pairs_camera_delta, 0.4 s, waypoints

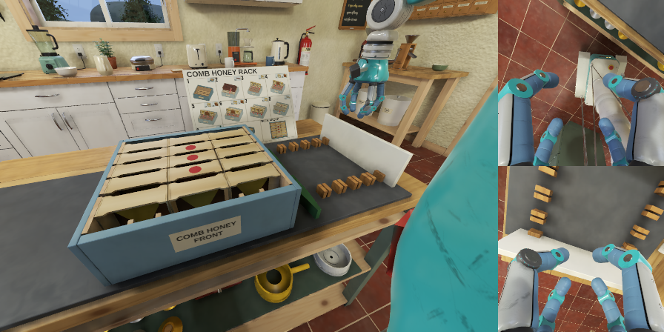R 301 -154 519, 0 82 57, 9 -57 82, 40, tips 0 -27 123, 26 0 123, 0 27 123, -26 0 123. L -355 147 44, 1 83 56, -11 -56 82, 68, tips 0 41 123, 41 0 123, 0 -41 123, -41 0 123. Base. Head -46 34. Camera 358, 0 -83 -56

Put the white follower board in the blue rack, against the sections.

R: position x=+34 y=-10 z=+24 rotation rx=-0.1 ry=+13.3 rz=+9.2 grip=+1 thumb thumb_x=+0 thumb_y=+0 thumb_z=+0 index index_x=+1 index_y=+0 index_z=+0 middle middle_x=+0 middle_y=+0 middle_z=+0 ring ring_x=+0 ring_y=+0 ring_z=+0 | L: position x=+0 y=+0 z=+0 grip=+1 thumb thumb_x=+0 thumb_y=+0 thumb_z=+0 index index_x=+0 index_y=+0 index_z=+0 middle middle_x=+0 middle_y=+0 middle_z=+0 ring ring_x=+0 ring_y=+0 ring_z=+0 | base forward=+0 left=+0 turn_left=+0.0
